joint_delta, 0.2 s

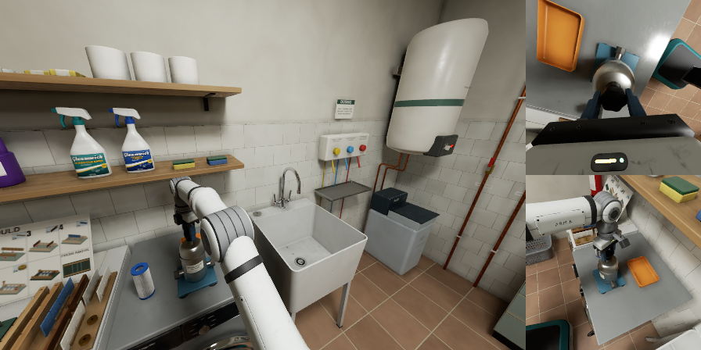R joints -24 45 54 0 82 -102, 682 275 236, 0 0 -100, -81 -58 0, 43. Torso joints 498. Camera 14 127 721, 91 -23 -33, -25 -97 0

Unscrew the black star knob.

R500501498500502230491
